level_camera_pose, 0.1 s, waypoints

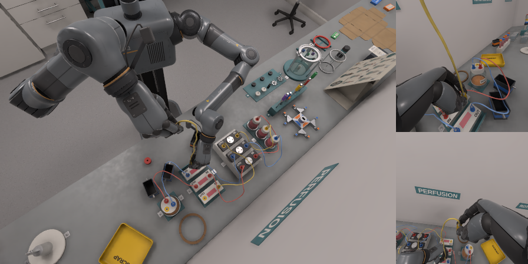R -35 408 196, 40 90 17, 38 1 -93, 0, tips 17 43 123, 25 63 127, 6 36 115, -14 43 56. L 20 820 209, -39 91 -9, -14 4 99, 0, tips 16 -42 121, 25 -62 125, 6 -46 120, -13 -40 64. Base. Camera 1780, 5 92 40, 100 -6 0
R491602299540590517538501407000t500500500i500500500m500500500r500500500 L505705302461591491486504599000t500500500i500500500m500500500r500500500 B500500500

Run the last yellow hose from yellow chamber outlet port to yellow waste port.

R491602299540590517537501407000t508539475i497458477m500497497r500499501 L505705302462592490485504599000t509460474i498530486m500513490r500500498
